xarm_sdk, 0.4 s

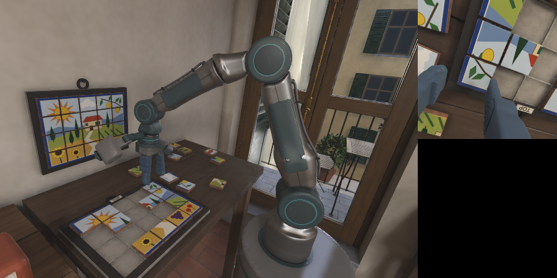R 506 142 919, 1 5 -100, -2 100 5, 61. Base. Camera 27 610 1332, 44 -83 -35, -86 -50 10
arm.set_servo_cartesian([505.6, 141.9, 919.0, 177.2, 0.5, -178.8])
arm.set_gripper_position(572)
base.move(0.0, 0.0, 0.0)

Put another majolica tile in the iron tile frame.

arm.set_servo_cartesian([534.3, 67.2, 922.5, 176.3, -0.1, -161.3])
base.move(0.2, 0.1, 0.0)
